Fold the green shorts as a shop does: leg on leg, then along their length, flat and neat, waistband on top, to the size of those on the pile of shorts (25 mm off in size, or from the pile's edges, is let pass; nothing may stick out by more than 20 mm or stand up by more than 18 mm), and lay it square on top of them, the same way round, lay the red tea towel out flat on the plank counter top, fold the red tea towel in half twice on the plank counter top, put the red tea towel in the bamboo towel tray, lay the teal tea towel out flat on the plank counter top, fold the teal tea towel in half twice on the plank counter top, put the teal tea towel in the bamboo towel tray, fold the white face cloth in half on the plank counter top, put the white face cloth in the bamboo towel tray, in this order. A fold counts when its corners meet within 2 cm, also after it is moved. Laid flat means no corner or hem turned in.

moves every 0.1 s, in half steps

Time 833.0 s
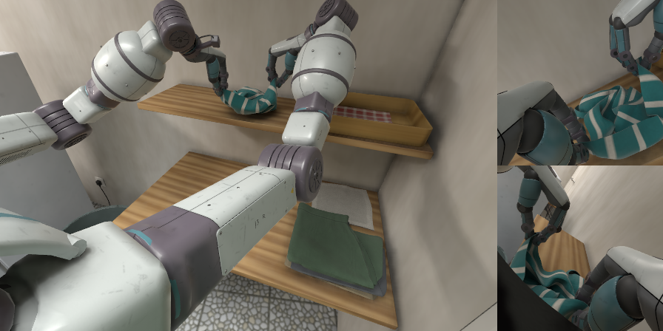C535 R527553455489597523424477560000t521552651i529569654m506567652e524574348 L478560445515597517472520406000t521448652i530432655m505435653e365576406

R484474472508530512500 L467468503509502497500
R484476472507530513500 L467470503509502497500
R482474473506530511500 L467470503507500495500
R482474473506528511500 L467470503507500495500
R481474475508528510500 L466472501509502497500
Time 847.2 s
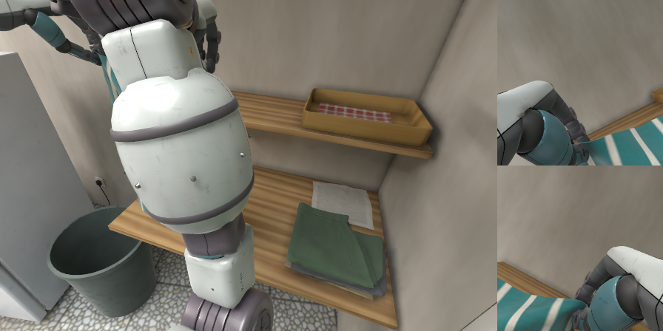C535 R478525370503582557524444579000t521552651i529569654m506567652e495602289 L416527392537582544468556424000t521448652i530432655m505435653e301575348

R494520477 L481520482
R493528475 L478526480
R493532475500498500500 L480532480
R493532475 L483534476
R493534475 L483534476500498500500
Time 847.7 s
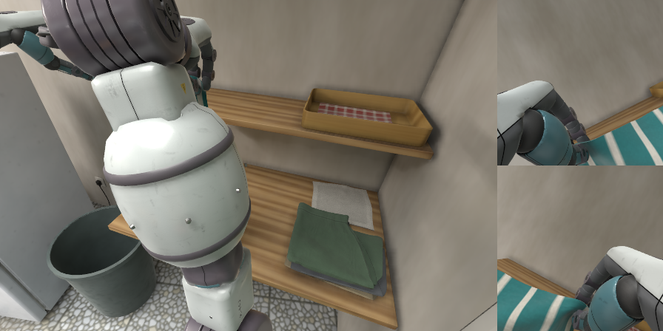C535 R476533363502582558523444579000t521552651i529569654m506567652e495610284 L411534386537581545468556424000t521448652i530432655m505435653e294580345

R493534475 L485534476
R493536475498500501500 L487536477498500501500
R493538475 L488536479496500501500
R493538475496500501500 L489538476
R494540477 L489540476497500503500e475512484
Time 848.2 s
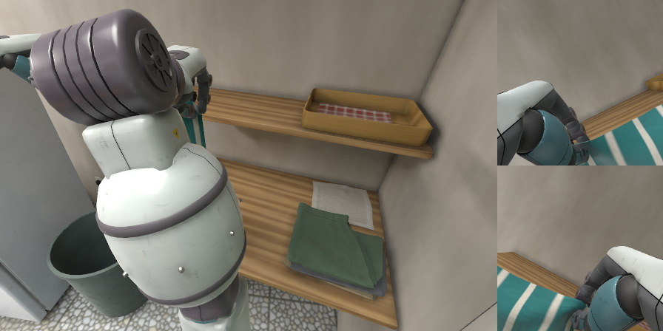C535 R474542357502582557523444580000t521552651i529569654m506567652e494618277 L408542381537582544468556423000t521448652i530432655m505435653e289586340

R494540479496500501500 L492540479e475512484
R496540482 L494540483496500501500
R497542486496500501500 L496542489
R500542494 L496542495
R499542498496500501500 L497542499498500501500
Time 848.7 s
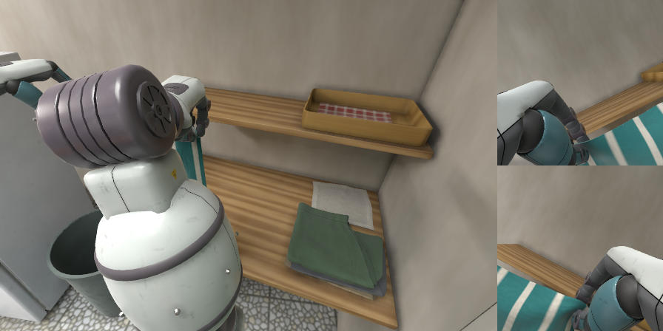C535 R473553353501584555524447581000t521552651i529569654m506567652e493627270 L406554377536583542468554422000t521448652i530432655m505435653e283590336

R500542500 L500542500
R499542498 L500542500498500501500
R499544498 L499544498
R499544498498500501500 L501544497498500501500
R500544500 L502544499
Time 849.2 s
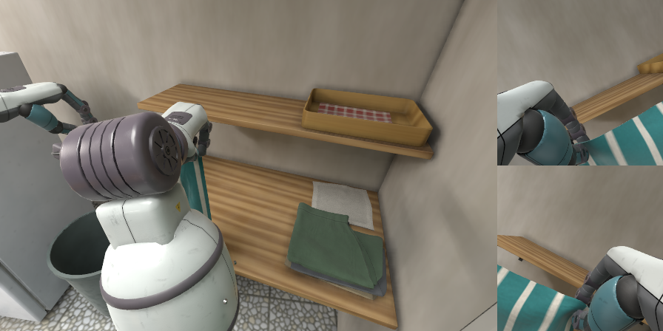C535 R473565353501585553524448582000t521552651i529569654m506567652e491635261 L406565376536584541468552421000t521448652i530432655m505435653e280596331

R500546500 L500546500498500501500e484514485
R500546500498500501500 L500546500
R500546500 L498544501498500501500
R500542500 L500542500
R500538500 L500538500
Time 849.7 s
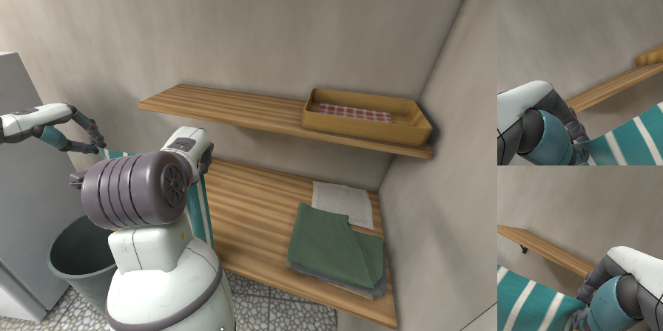C535 R473576353501585552524449583000t521552651i529569654m506567652e489642252 L406577376535585540467551420000t521448652i530432655m505435653e276601327

R500528500498500501500 L500530500
R500520500 L500520500
R500512500 L500512500498500501500
hold
hold
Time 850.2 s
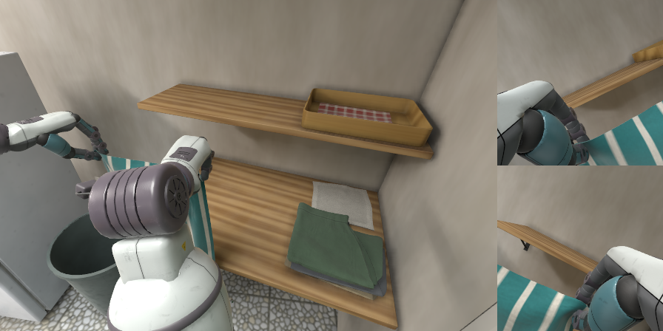C535 R473580353500586552524450583000t521552651i529569654m506567652e488645248 L406581376535585539467550420000t521448652i530432655m505435653e275603325

hold
hold
hold
hold
hold
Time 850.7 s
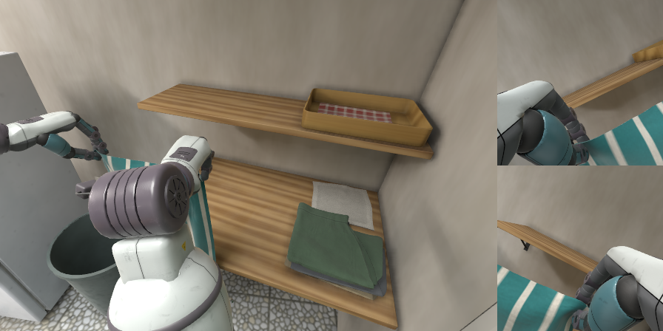C535 R473580353500586552524450583000t521552651i529569654m506567652e488645248 L406581376535585539467550420000t521448652i530432655m505435653e275603325

hold
hold
hold
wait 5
R503502508 L503500508
R506504517 L506502517502500499500
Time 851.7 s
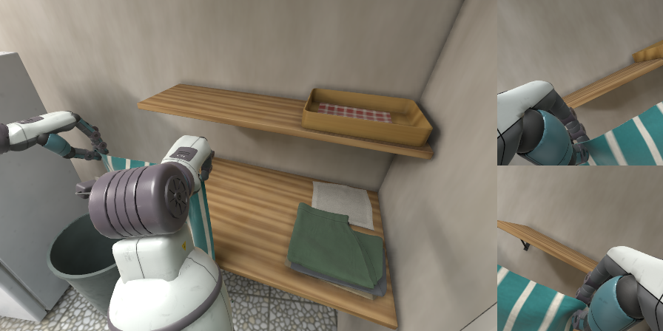C535 R473580353500586552524450583000t521552651i529569654m506567652e488645249 L406581377535585539467550420000t521448652i530432655m505435653e276603325

R510508528502500499500 L510504528
R512512538 L513508536
R514516544 L516508543502500499500
R515516548502500499500 L517510547e513502506
R515518548504500499500 L515514548504500499500e513502506
